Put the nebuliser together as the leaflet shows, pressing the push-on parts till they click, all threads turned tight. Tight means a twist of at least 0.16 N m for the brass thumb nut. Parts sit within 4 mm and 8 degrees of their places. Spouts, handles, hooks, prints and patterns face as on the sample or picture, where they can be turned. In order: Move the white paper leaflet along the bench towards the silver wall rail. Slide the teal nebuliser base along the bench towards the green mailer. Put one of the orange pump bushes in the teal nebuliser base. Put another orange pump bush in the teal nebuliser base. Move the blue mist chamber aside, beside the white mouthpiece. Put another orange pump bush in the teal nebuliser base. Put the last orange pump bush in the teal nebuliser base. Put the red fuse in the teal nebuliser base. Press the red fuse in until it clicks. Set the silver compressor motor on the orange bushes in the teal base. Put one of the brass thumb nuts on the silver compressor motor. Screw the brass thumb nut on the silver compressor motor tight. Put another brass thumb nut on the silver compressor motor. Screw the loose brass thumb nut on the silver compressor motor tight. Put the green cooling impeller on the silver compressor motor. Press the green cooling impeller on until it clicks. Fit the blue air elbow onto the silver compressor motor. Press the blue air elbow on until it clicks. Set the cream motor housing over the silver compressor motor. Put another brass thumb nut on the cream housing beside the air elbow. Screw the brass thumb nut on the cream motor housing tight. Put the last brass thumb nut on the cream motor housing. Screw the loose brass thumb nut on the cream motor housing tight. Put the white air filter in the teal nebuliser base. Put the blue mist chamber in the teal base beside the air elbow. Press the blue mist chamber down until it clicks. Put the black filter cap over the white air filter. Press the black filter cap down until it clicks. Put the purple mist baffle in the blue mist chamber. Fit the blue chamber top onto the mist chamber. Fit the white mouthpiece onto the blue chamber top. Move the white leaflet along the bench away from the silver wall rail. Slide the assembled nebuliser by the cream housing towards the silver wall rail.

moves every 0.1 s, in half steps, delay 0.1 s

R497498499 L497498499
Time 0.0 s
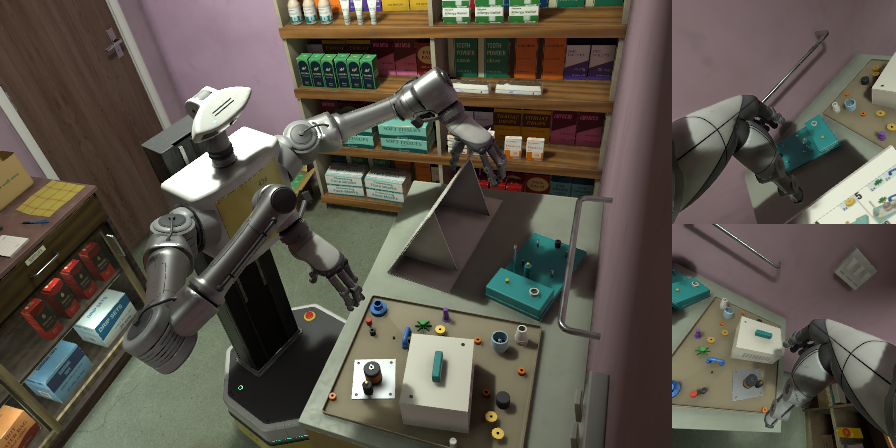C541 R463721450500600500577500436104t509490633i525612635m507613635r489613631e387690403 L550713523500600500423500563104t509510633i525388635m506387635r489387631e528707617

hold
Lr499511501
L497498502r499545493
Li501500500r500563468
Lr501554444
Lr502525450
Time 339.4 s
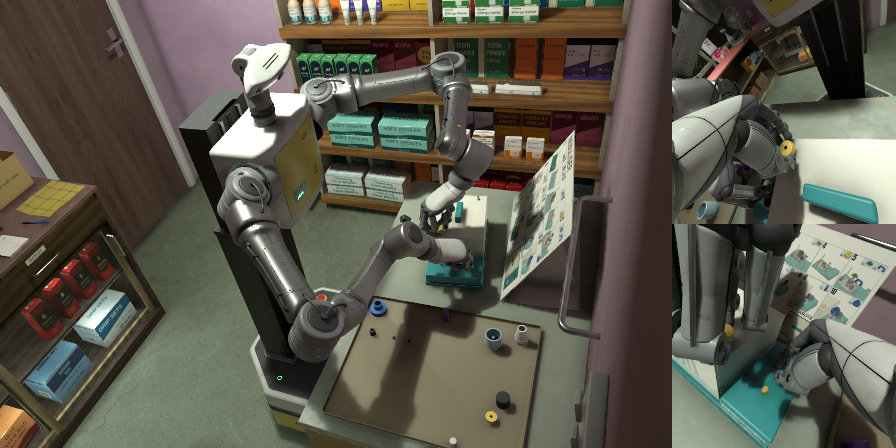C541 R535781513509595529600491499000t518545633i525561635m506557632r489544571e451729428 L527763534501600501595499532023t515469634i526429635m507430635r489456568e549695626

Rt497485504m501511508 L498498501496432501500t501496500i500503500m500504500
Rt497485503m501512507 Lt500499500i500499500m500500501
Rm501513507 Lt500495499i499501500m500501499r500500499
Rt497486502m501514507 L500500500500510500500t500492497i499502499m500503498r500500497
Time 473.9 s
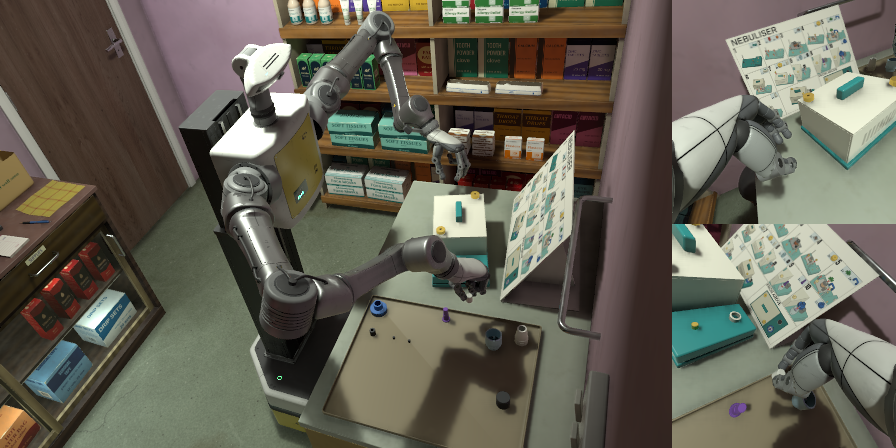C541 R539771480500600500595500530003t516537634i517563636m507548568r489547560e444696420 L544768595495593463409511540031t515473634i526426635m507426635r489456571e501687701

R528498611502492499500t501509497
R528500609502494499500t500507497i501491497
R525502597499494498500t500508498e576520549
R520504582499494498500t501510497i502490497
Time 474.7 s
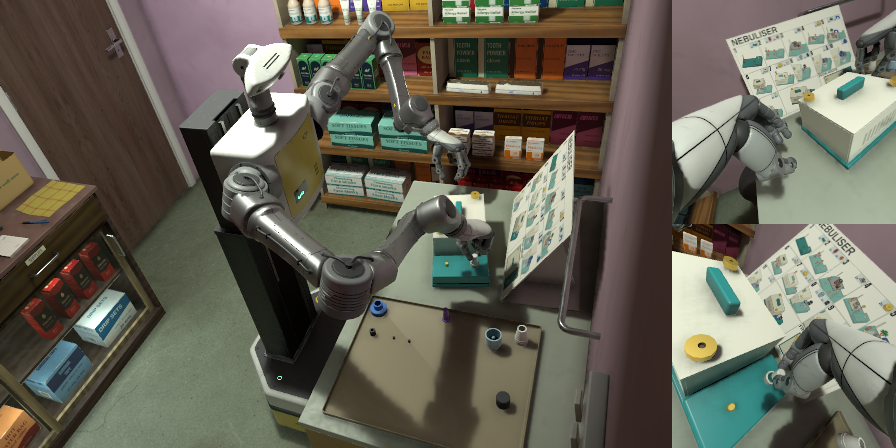C541 R548773513500600499593500536003t516537634i518563636m507548568r489547560e469706435 L544768596495593463409511540031t515473634i526426635m507426635r489456571e501687701

Rt500511497
Rt500511497
Rt500512497
Rt500512497
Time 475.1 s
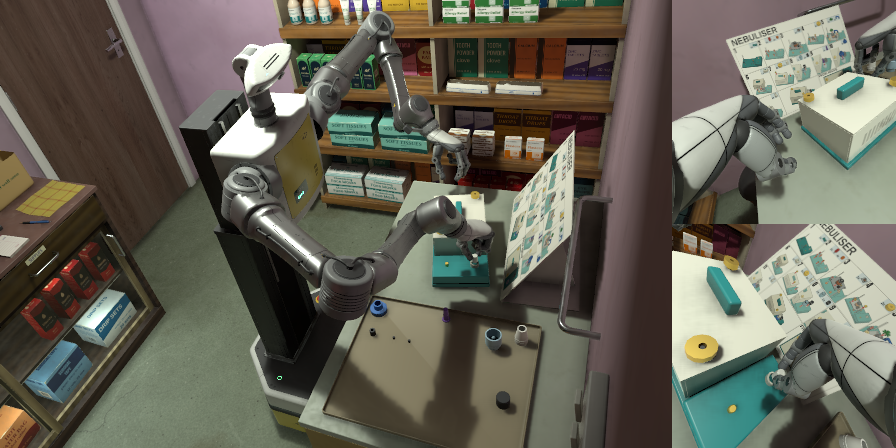C541 R548774513500600500593500536003t516537634i517563635m507548568r489547560e470707435 L544768596495593463409512540031t515473634i526426635m507426635r489456571e501687701

R497498497t500512497
Rt500512497
R497498497t500512496
Rt500512496
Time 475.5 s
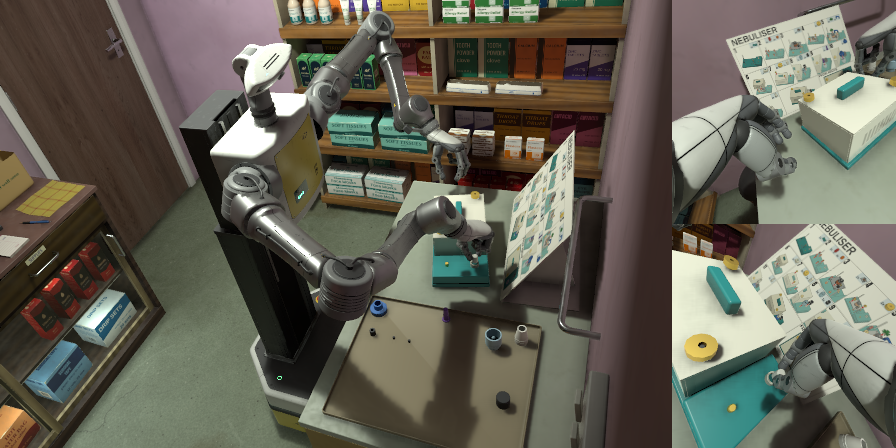C541 R548774513500600500593500536003t516537634i517563635m507548568r489547560e469706435 L544768596495593463409511540031t515473634i526426635m507426635r489456571e501687701

Rt500511496
Rt500511497
R496500500t500511497
R496502501501500502500t500512497
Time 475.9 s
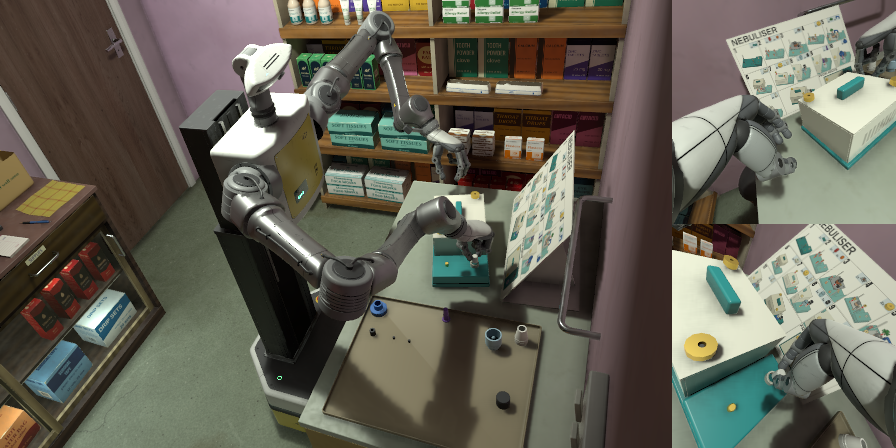C541 R548774513500600500593500536003t516537634i517563635m507548568r489547560e469706435 L544768596495593463409511540031t515473634i526426635m507426635r489456571e501687701

R496506501t500512496
R496506501t500512496
R496508500t500512496
R497506499t500511497
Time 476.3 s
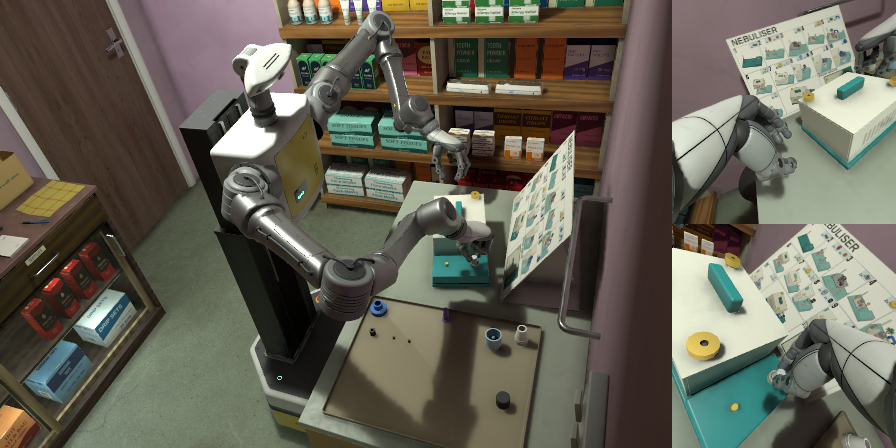C541 R548775513499600500593501536003t516537634i517563635m507548568r489547560e470707435 L544768596495593463409511540031t515473634i526426635m507426635r489456571e501687701

R497506499t500511497
R497506499t500512497
R497506499t500512496
R497506499t500512496
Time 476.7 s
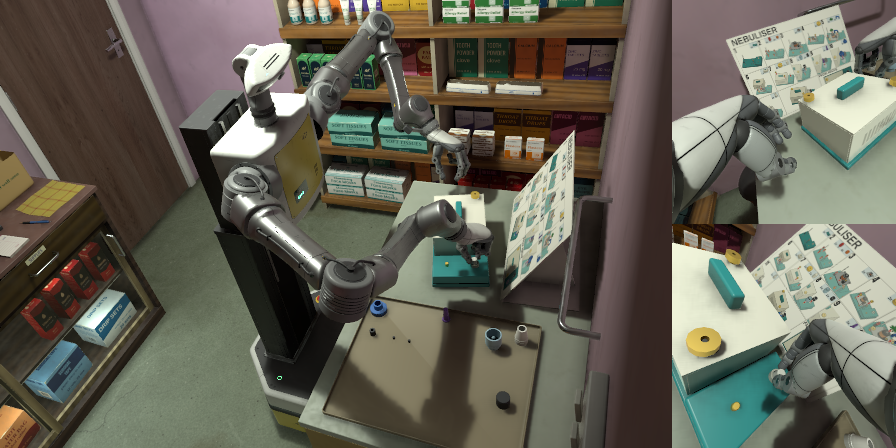C541 R548777513499600500593501536003t516537634i517563635m507548568r489547560e469708435 L544768596495593463409512540031t515473634i526426635m507426635r489456571e501687701

R498506501t500512496
Rt500512496
Rt500512497
Rt500512497
Rt500512497
Rt500506498i500495498
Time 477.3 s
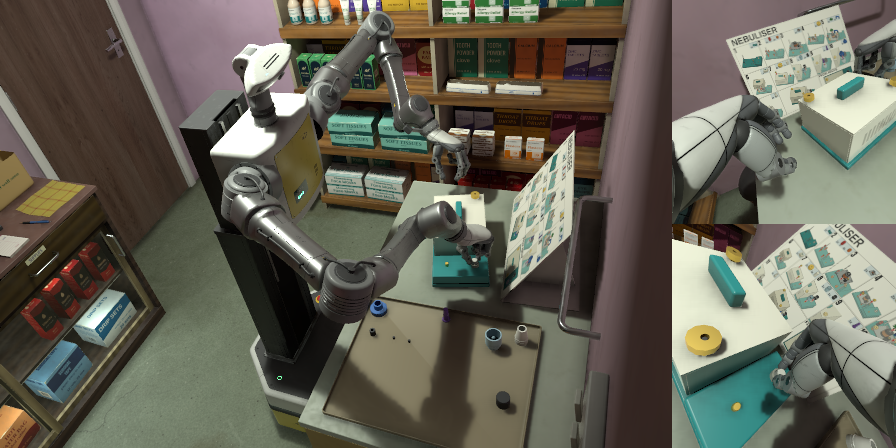C541 R548778513499600500593501536003t516537634i517563635m507548568r489547560e470709436 L544768596495593463409512540031t515473634i526426635m507426635r489456571e501687701

Rt500500499i500499500
R497498499t500499500i500501500
Rt500499500
Rt500499500i500501500
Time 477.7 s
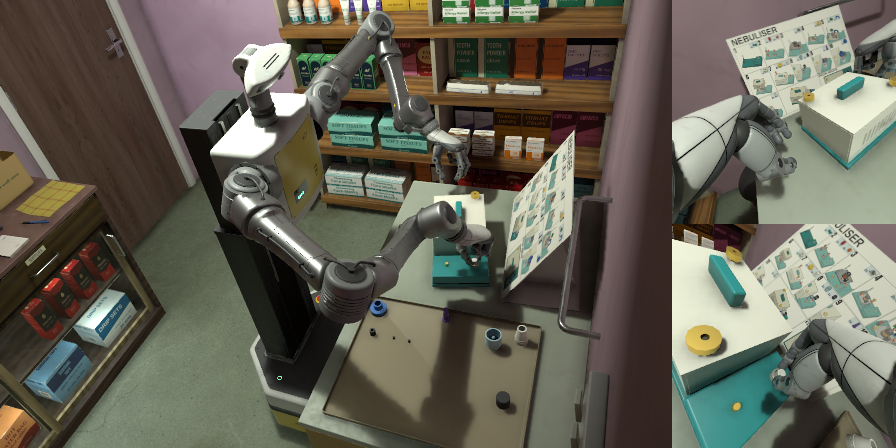C541 R548778513499600500593501536005t516535634i517565636m507548568r489547560e470709436 L544768596495593463409511540031t515473634i526426635m507426635r489456571e501687701

Ri500501500
Rt499495500i499505500m500500501r500500501
Rm500500502r500498505
Ri499504500m500499507r500497507
Rm500499505r500497507
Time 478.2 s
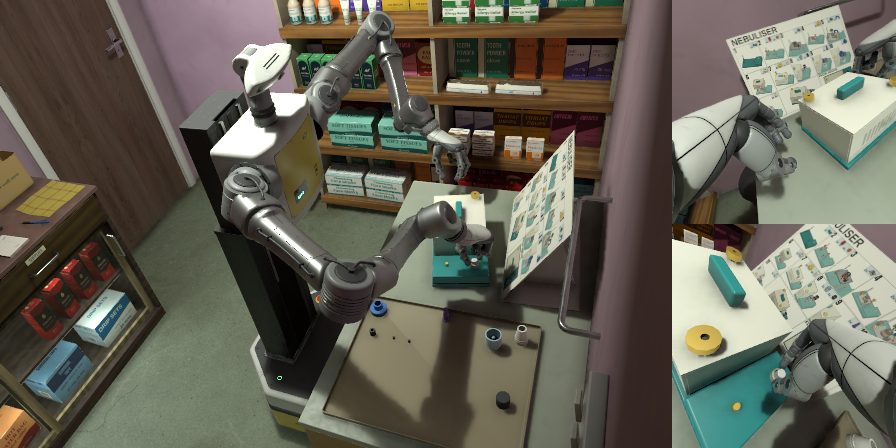C541 R548778513499600500593501536012t515531634i516570636m507548569r489545563e470709436 L544768596495593463409512540031t515473634i526426635m507426635r489456571e501687701

R497492497t500499500i500502500m500499508r500499506
R497482491t499495500i500505500
R497474475t499492500i500508500m499500505
R498474456t498490500i500510500r500500501
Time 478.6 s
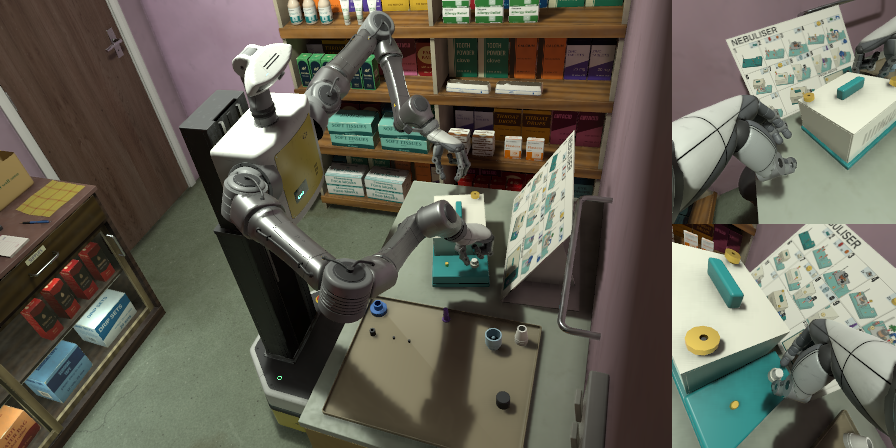C541 R548777513499600500593501536015t515529634i516573636m507547577r489544570e469708435 L544768596495593463409511540031t515473634i526426635m507426635r489456571e501687701

R498480432500498500500t499492500i500508500m500500502e466462472
R500484413
R498488398
R498492392
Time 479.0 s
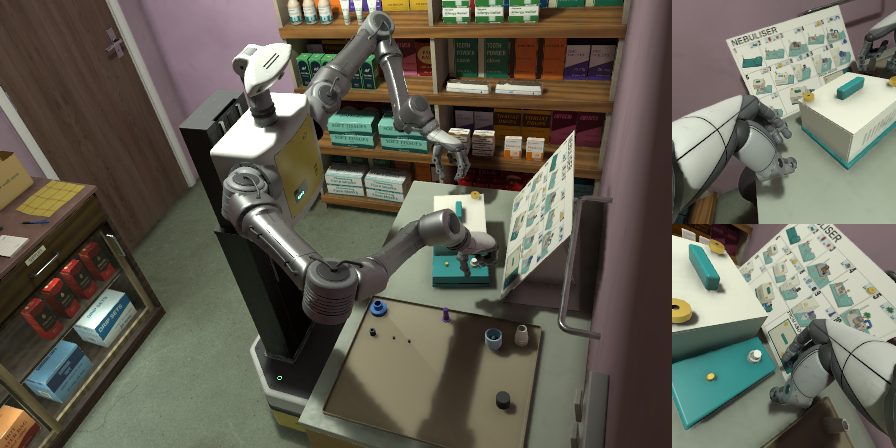C541 R548772498499600500593501537030t513519634i516583636m507547580r489544571e463702430 L544768596495593463409512540031t515473634i526426635m507426635r489456571e501687701

R498496392
R498498392
R498502392e467470485
R498506392
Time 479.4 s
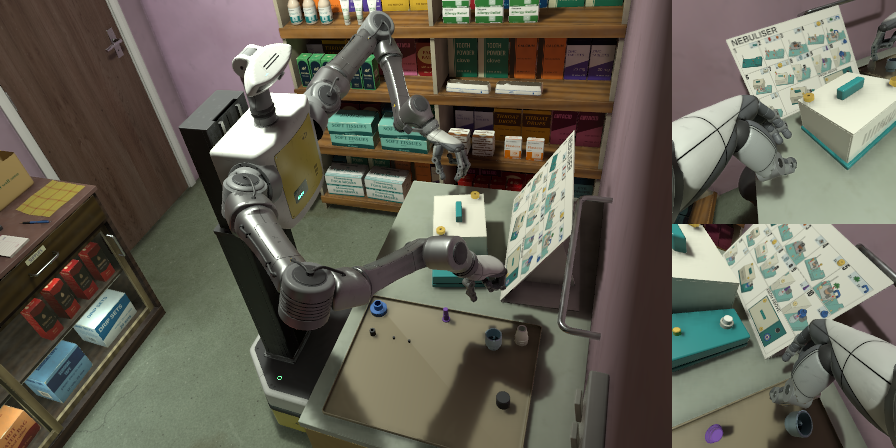C541 R548772479499600500593501537031t513518634i516583636m507547580r489544571e452696424 L544768596495593463409512540031t515473634i526426635m507426635r489456571e501687701

R498508403499500498500
R499510417
R497518441
R499522464
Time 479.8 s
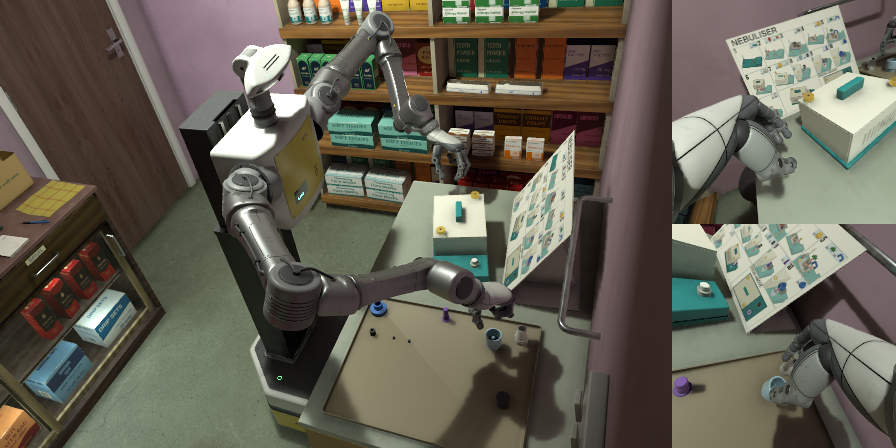C541 R548774459500600500593500538031t513518634i516583636m507547580r489544571e446692421 L544768596495593463409512540031t515473634i526426635m507426635r489456571e501687701

R498518484
R498508494
hold
hold
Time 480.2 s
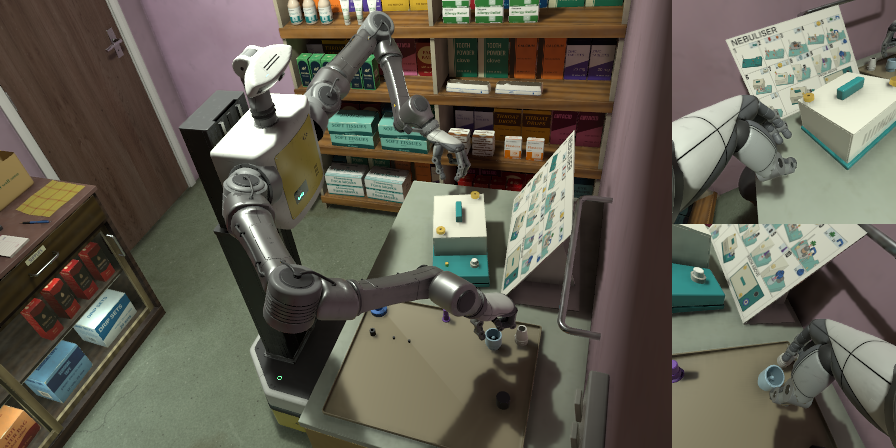C541 R548777453500600500593500538031t513518634i516583636m507547580r489544571e446694421 L544768596495593463409511540031t515473634i526426635m507426635r489456571e501687701

hold
hold
hold
R499500503
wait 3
R499512503
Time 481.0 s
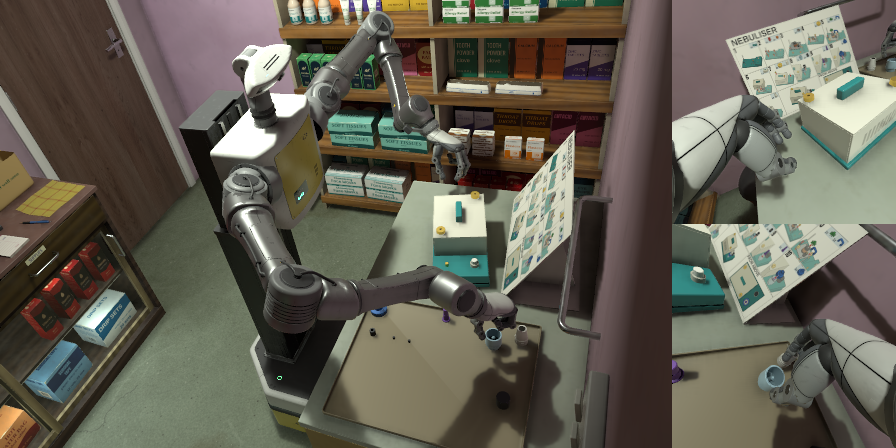C541 R548777454500600500593500538031t513518634i516583636m507547580r489544571e446694421 L544768596495593463409511540031t515473634i526426635m507426635r489456571e501687701

R500526504t501504500i500498500
R499532503t501507500i500495500
R498524501i500494500
R498514501t501505500i500494500e507504502
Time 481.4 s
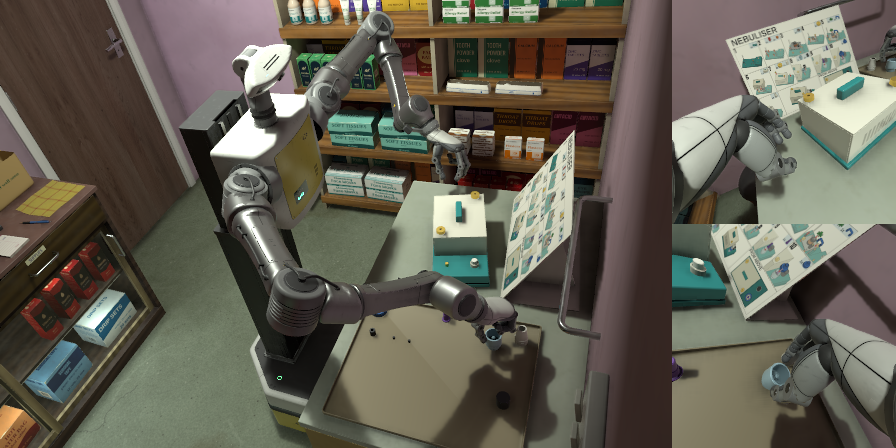C541 R548782454500600500593500537026t514522634i516581636m507547580r489544571e447697421 L544768596495593463409511540031t515473634i526426635m507426635r489456571e501687701

Rt500502499i500497499
Rt501508498i501492498m500500498r500500499
Rt501515497i501486497m500500496r500500497
Rt501517496i502484496
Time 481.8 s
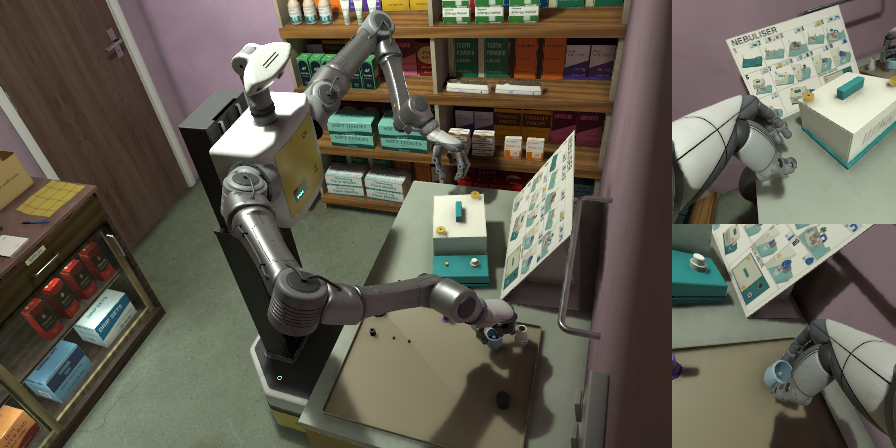C541 R548784454500600500593500538021t514525634i517577635m507547580r489544571e448697422 L544768596495593463409512540031t515473634i526426635m507426635r489456571e501687701

Rt501517496m500500497r500500497
R498494501t501517496i502483496m500500497r500500497
R497482503t501517496m500500497r500500497
R493466511t501517496m500500497r500501497
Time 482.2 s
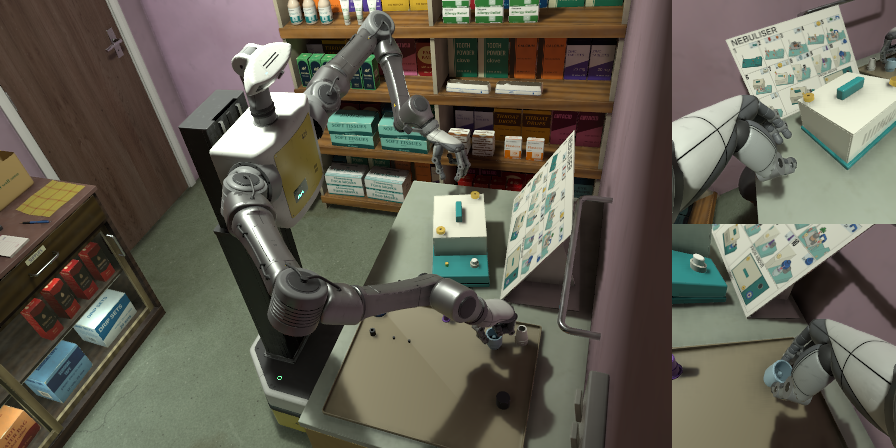C541 R548783454500600500593500538019t515527634i517576635m507547575r489544566e448697422 L544768596495593463409511540031t515473634i526426635m507426635r489456571e501687701

R488456530t501517496m500500497r500501497
R482452554500498500500t501517496m500500497r500501497
R475454577t501517496m500500497r500501497
R469458595t501517496m500500497
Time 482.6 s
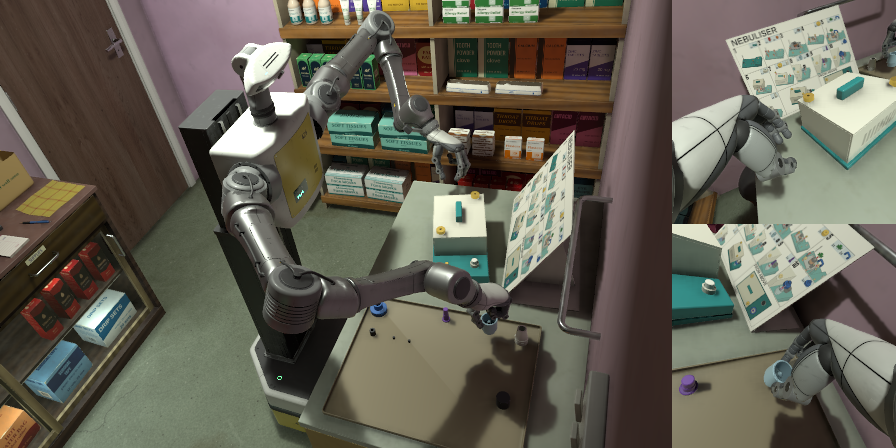C541 R546775462500600500593500538019t515526634i516576635m507547571r489545563e446694421 L544768596495593463409511540031t515473634i526426635m507426635r489456571e501687701

R467466606500498500500t501517496m500501498r500501498
R464472609t501517496m500501498r500501499e521506509
R465478611t501517496m500501499e528510511
R463482612503498501500t501517496m500501499e537514518
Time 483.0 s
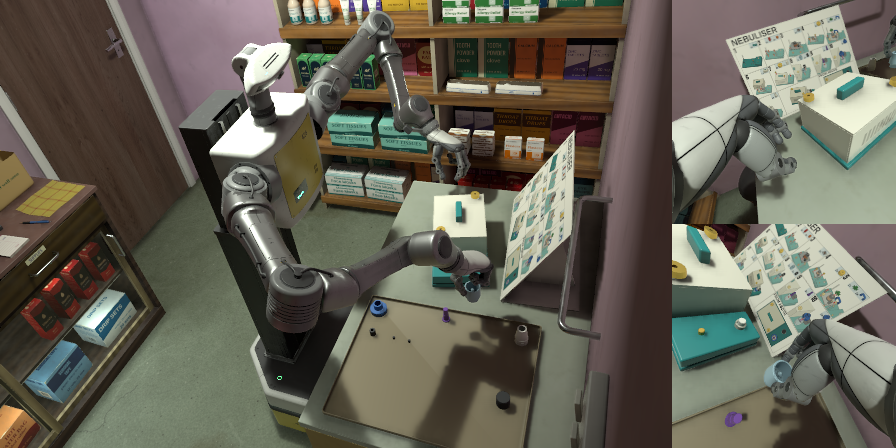C541 R540768483500600499592500539020t515526634i516576635m507548568r489546560e447694421 L544768596495593463409511540031t515473634i526426635m507426635r489456571e501687701

R465486611t501517496
R466492609t501517496
R470498597500498500500t501517496
R472504581t501517496
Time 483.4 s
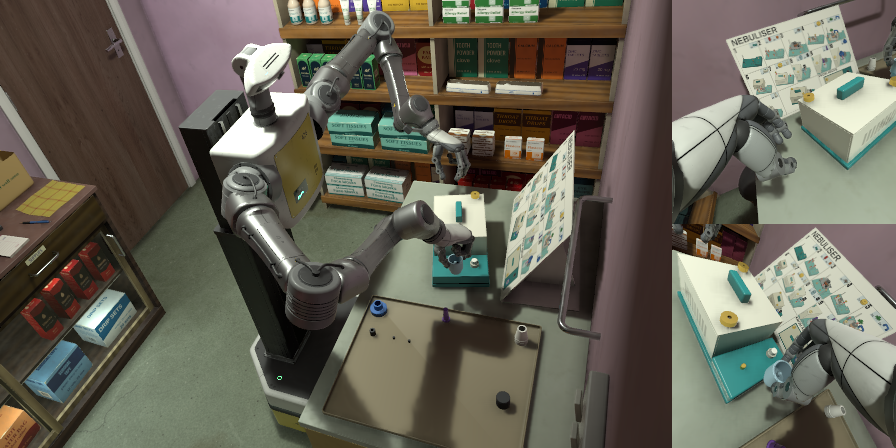C541 R533766506500600500592500539020t515526634i516576635m507549567r489546560e455698425 L544768596495593463409511540031t515473634i526426635m507426635r489456571e501687701

R480512554t501517496
R488518530503498501500t501517496
R493514511t501517496
Rt501517496
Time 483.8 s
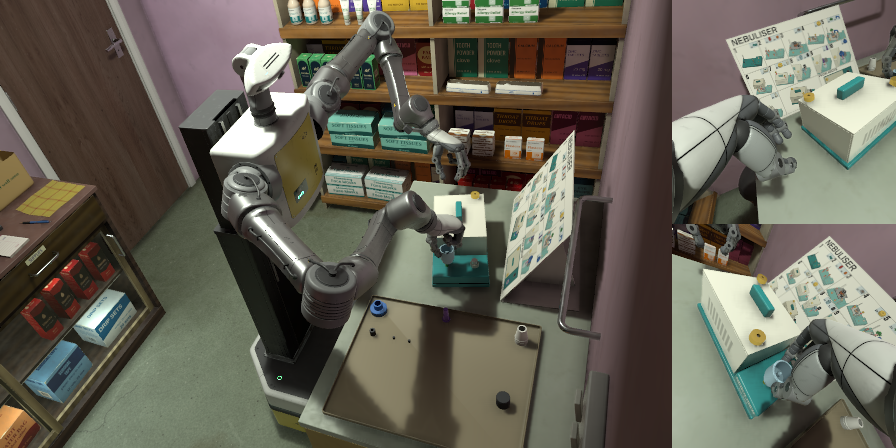C541 R530768516500600500592500540020t515526634i516576635m507549567r489546560e462704429 L544768596495593463409511540031t515473634i526426635m507426635r489456571e501687701

Rt501517496
Rt501517496
Rt501517496
Rt501517496
Rt500517496
R497498497499500498500t500517496
Rt500517496
Rt500517496
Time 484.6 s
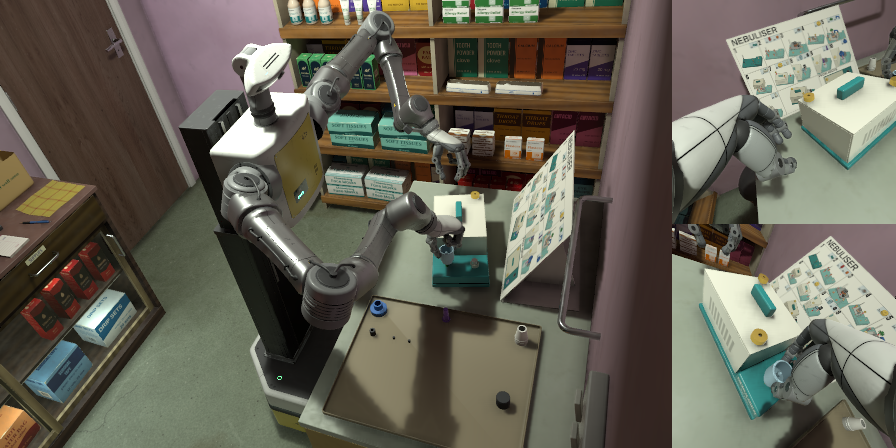C541 R530769516500600500591500541020t515526634i516576635m507549567r489546560e462705429 L544768596495593463409511540031t515473634i526426635m507426635r489456571e501687701

Rt500517496
Rt500517496
R497500499t500517496
R496504501498500501500t500517496
R496506501t500517496
R496506501497500499500t500517496
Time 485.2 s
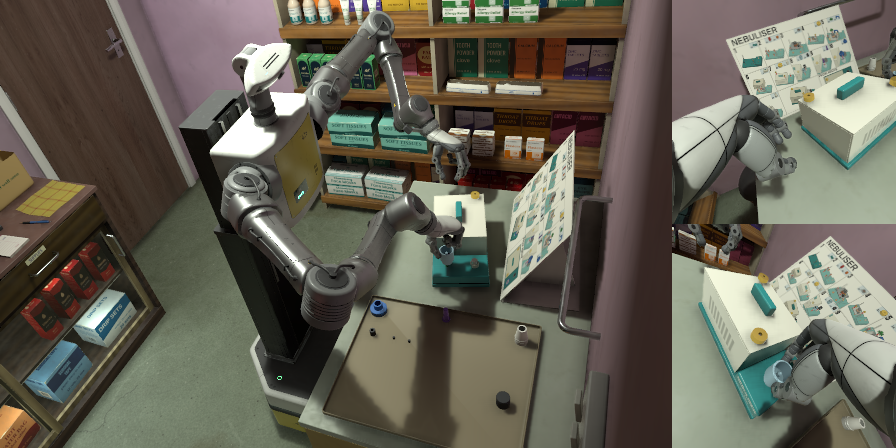C541 R530769516500600500591500541020t515526634i516576635m507549567r489546560e462705429 L544768596495593463409511540031t515473634i526426635m507426635r489456571e501687701

R497508499t500517496
R497508499t500517496
R497508499t500517496
R497506499t500517496
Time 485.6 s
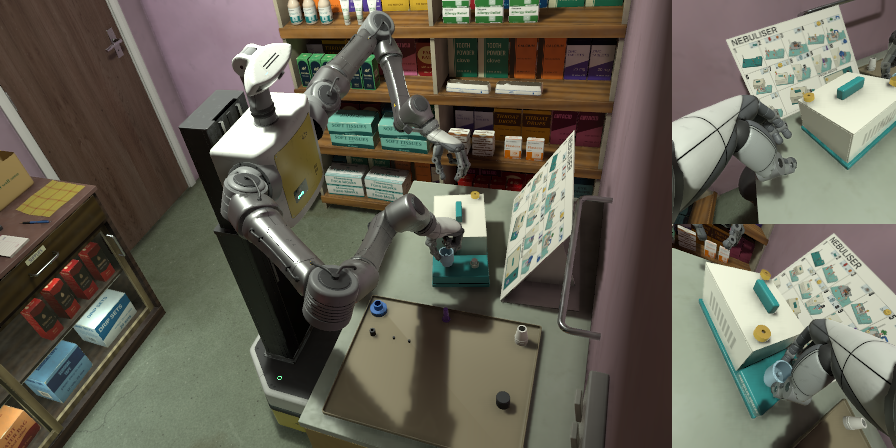C541 R529771516500600499591500540020t515526634i516576635m507549567r489546560e462707430 L544768596495593463409511540031t515473634i526426635m507426635r489456571e501687701

R497506499t500517496
R497506499t500517496
R497506499t500517496e503498501
Rt500517496
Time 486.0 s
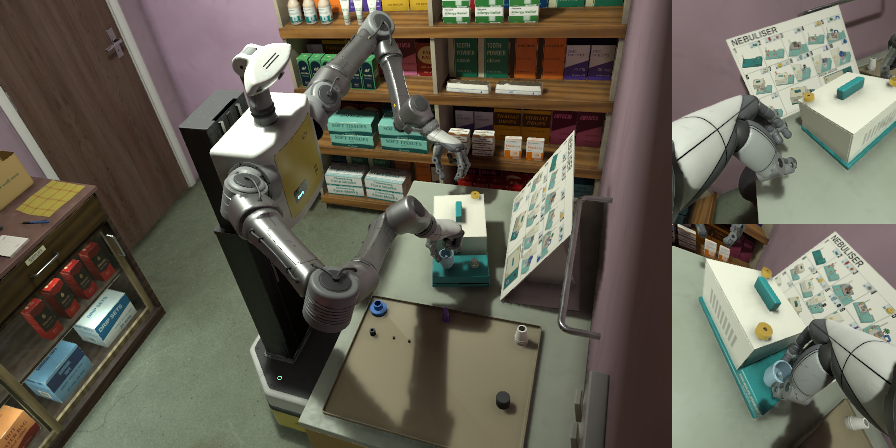C541 R529773516500600499591500541020t515526634i516576635m507549567r489546560e462708430 L544768596495593463409512540031t515473634i526426635m507426635r489456571e501687701

R497500499t500517496i502484497
Rt500517496
Rt500517495i502484496
Rt500509498i501492498
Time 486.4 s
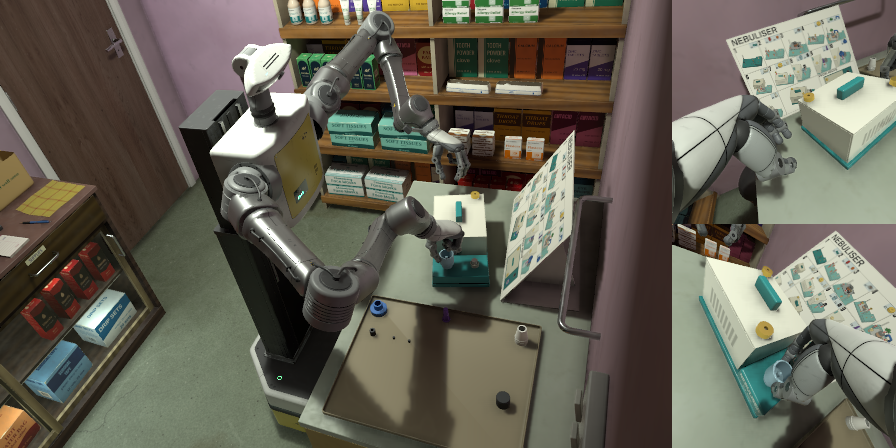C541 R529773516500600499591500541020t515526634i516576635m507549567r489546560e462707430 L544768596495593463409512540031t515473634i526426635m507426635r489456571e501687701

Rt500499500i500500499
hold
R497498499t500499500i500501500
hold
Rt500499500i500501500
Rt499495500i500505500m500500501
Rt499493500i500506500m500499506r500498505
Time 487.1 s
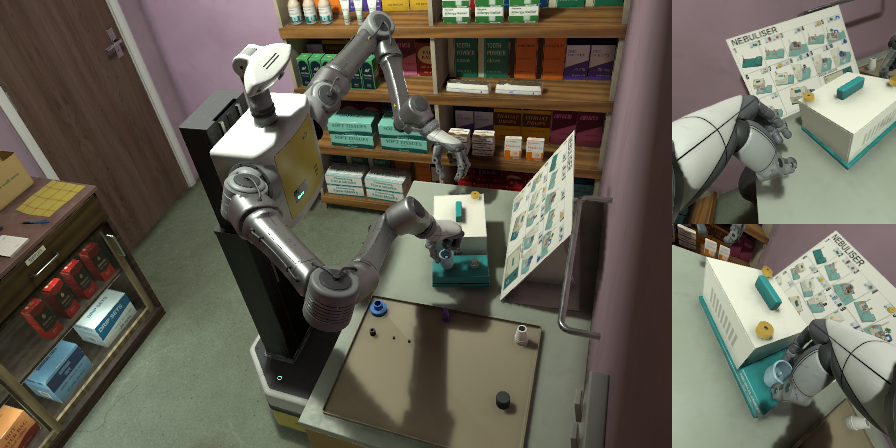C541 R529773516500600499591500541023t514524634i516578635m507549567r489546560e462707430 L544768596495593463409511540031t515473634i526426635m507426635r489456571e501687701

Rt499495500i500504500r500499506
R497494499t500498500i500501500m500500506r500499507
R497488499m500500506r500499506
R497480499m500500506
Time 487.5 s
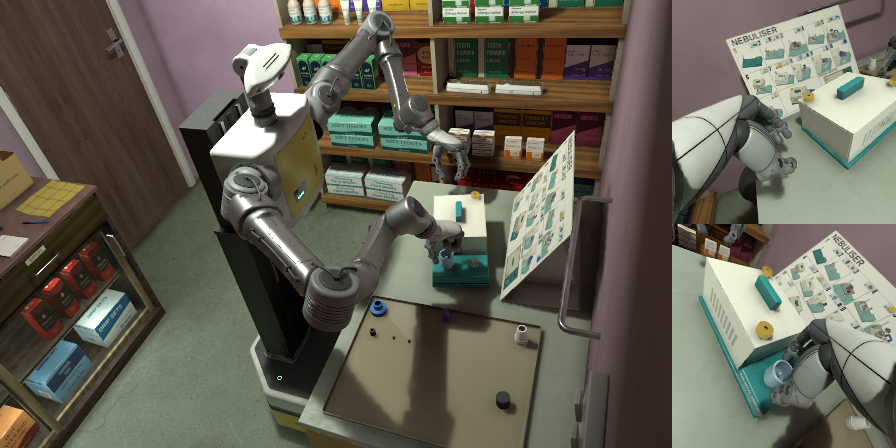C541 R529773516500600499591500541031t513518634i516583635m507548573r489545566e462707430 L544768596495593463409511540031t515473634i526426635m507426635r489456571e501687701

R497478499m500499505r500499503
R497480499t501504500i500498500
R497486499t501507500i500494500
R499490498t502510500i500491500
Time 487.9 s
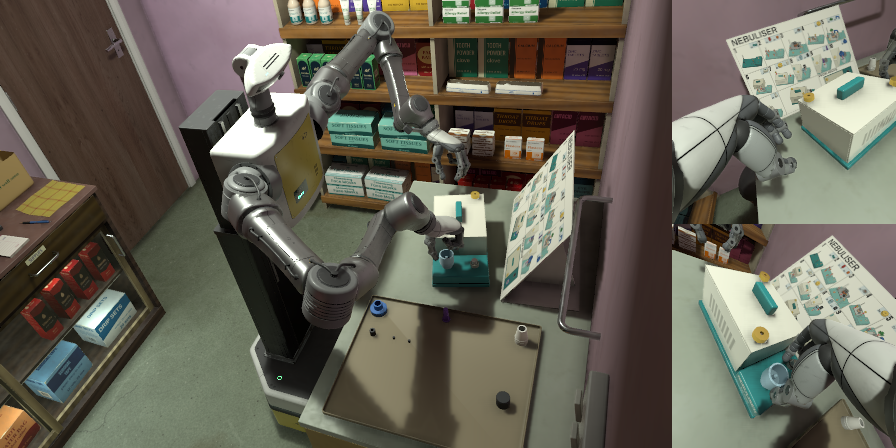C541 R529770516500600499591500541031t513519634i516583635m507547580r489544571e462704430 L544768596495593463409512540031t515473634i526426635m507426635r489456571e501687701

R499494498503500501500t502510500i500489500
R499494498t500501500i500499500
R499496498t500505499i501495499m500500498r500500499
Rt500499500i500499500m499500500r500500501
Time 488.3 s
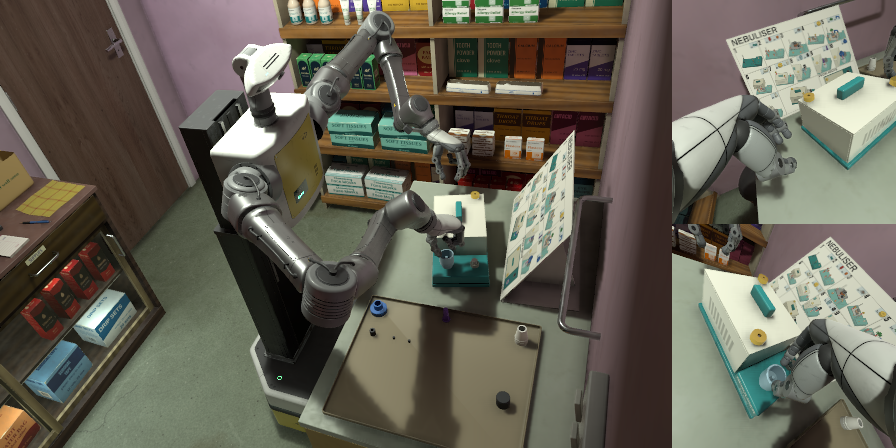C541 R530768516500600500591500541015t515529634i516573635m507547580r489543571e462703429 L544768596495593463409511540031t515473634i526426635m507426635r489456571e501687701

R500500500t500503500i499497500
R499504498t500502501i499498501m500500501r500500501
R497510499t500499500i500501500
R497516499t500505499i501494499m500500499r500500498
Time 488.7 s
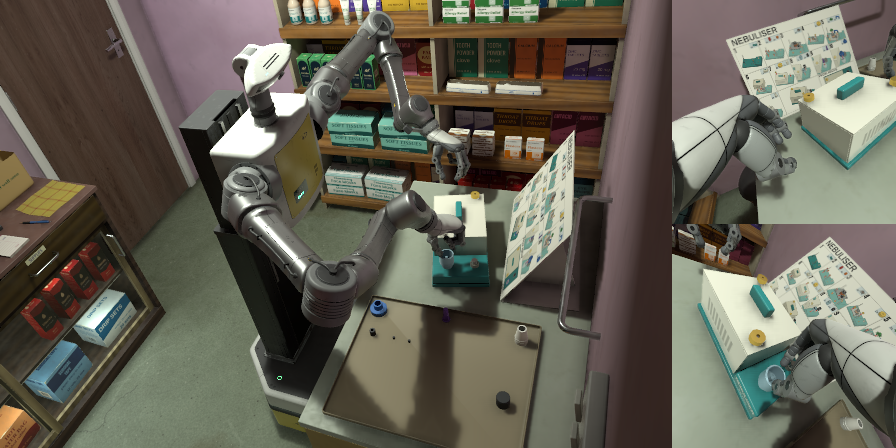C541 R530768516500600500591500541013t515531634i516571635m506547580r489543572e462703429 L544768596495593463409512540031t515473634i526426635m507426635r489456571e501687701

R497518499t500501500i500498500m500500501r500500499
R497520499t500504499i500497499m499500500
R497526499t501509498i501493498m500500498r500500498
R497530499t501515496i502487496m500500496r500500497
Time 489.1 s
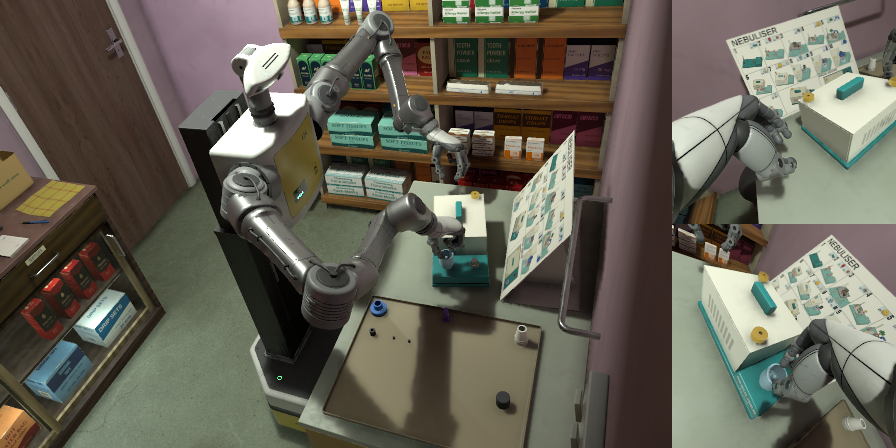C541 R530770516500600499591500541011t515531634i517570635m507547580r489543571e462705430 L544768596495593463409512540031t515473634i526426635m507426635r489456571e501687701

R497534497t501514497r500500497
R497536497t501514497m500500497r500500497
Rt501514497m500500497r500500497
Rt501514497m500500497r500500497
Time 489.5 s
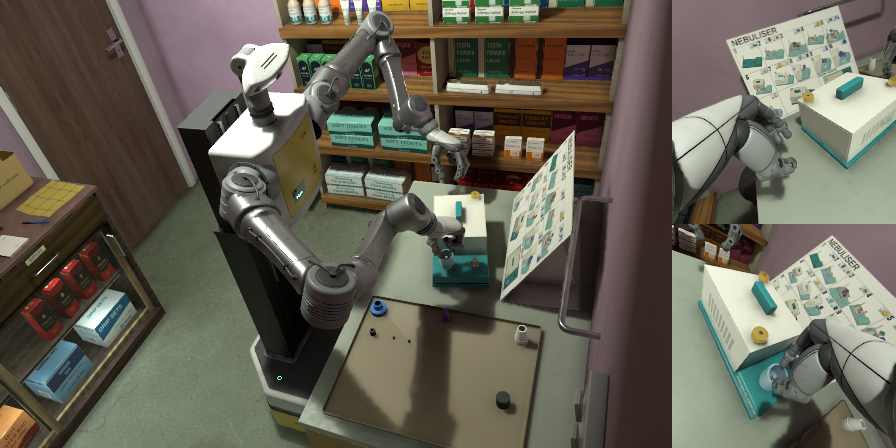C541 R530770516501600499591500541010t516532633i517568634m507547576r489543567e462705430 L544768596495593463409512540031t515473634i526426635m507426635r489456571e501687701

Rt501514497m500500497r500501497
R497536497t501514497m500500497r500501497
Rt501514497m500500497r500501497
Rt501514497m500500497
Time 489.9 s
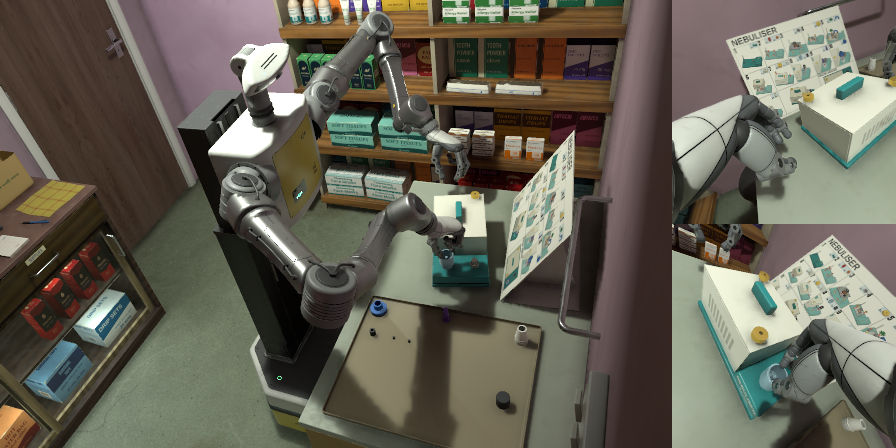C541 R530770516500600499591500541010t516532633i517568634m507547572r489544563e462705430 L544768596495593463409512540031t515473634i526426635m507426635r489456571e501688701

Rt501514497m500501497r500501498
Rt501514497
Rt501514497r500502499
R497530497t501514497m500501499
